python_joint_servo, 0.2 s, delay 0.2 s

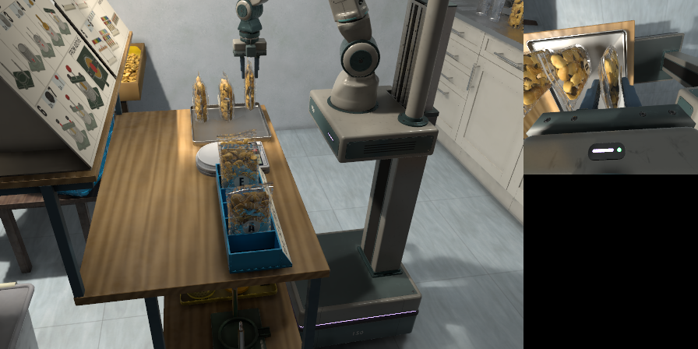R joints 16 18 -23 128 12 36 44, 364 -224 162, 0 0 -100, -100 3 0, 35. Torso joints 594. Base. Camera 601 1286 747, -16 -82 -55, -98 18 1
arm.servo_j([0.278, 0.308, -0.403, 2.236, 0.202, 0.632, 0.772])
arm.gripper.move(0.035)
torso.move(0.594)
base.move(0.000, 0.000, 0.000)

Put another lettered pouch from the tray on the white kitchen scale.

arm.servo_j([0.069, 0.251, -0.363, 2.258, 0.145, 0.654, 1.004])
arm.gripper.move(0.032)
